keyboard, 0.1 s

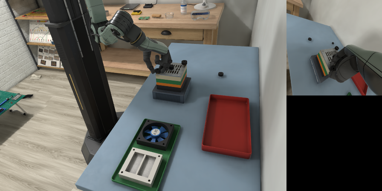R 7 471 815, 0 100 0, 97 0 25, 19, tips 20 37 149, 31 73 150, 8 75 150, -14 52 67. Camera 623, -7 60 80, 99 12 0

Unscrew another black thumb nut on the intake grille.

> e7 index 0 1 0 middle 0 1 0
